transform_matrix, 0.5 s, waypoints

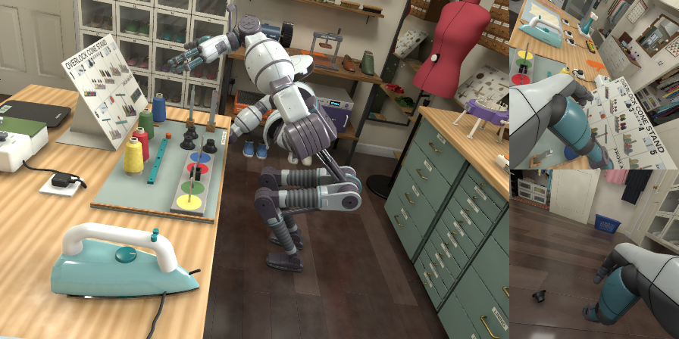R 686 -428 271, 28 26 -92, 96 -11 26, 30, tips 21 23 153, 22 93 155, 9 54 93. L 603 434 1164, 89 -13 -43, -4 -97 22, 119, tips 21 14 152, 30 -130 154, 6 -130 154. Base. Camera 240 1680 1523, 3 -86 -51, -98 -13 18
right matrix: 0.028 0.958 0.284 0.686 0.959 -0.106 0.263 -0.428 0.282 0.265 -0.922 0.271; gripper: 0.030; thumb: 0.021 0.023 0.153; index: 0.022 0.093 0.155; middle: 0.009 0.054 0.093
left matrix: 0.446 -0.036 0.894 0.603 0.185 -0.974 -0.132 0.434 0.875 0.225 -0.428 1.164; gripper: 0.119; thumb: 0.021 0.014 0.152; index: 0.030 -0.130 0.154; middle: 0.006 -0.130 0.154
base: 0.000 0.000 0.000

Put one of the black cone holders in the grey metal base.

right matrix: 0.365 0.821 0.439 0.737 0.658 -0.561 0.502 -0.344 0.658 0.106 -0.745 0.177
left matrix: 0.446 -0.036 0.894 0.604 0.185 -0.974 -0.132 0.434 0.876 0.225 -0.428 1.163
